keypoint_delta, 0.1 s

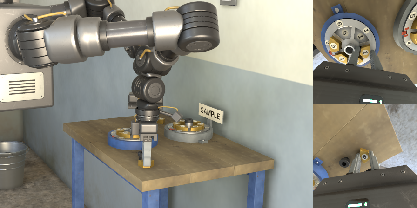R -15 479 1413, 0 100 0, 9 0 -100, 25. L -24 453 1650, 0 100 0, 100 0 -3, 31. Base. Camera 500, 1 22 98, 100 -3 0

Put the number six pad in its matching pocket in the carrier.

R498479510499501494499501506 L501484503500499500500499500 B500500500
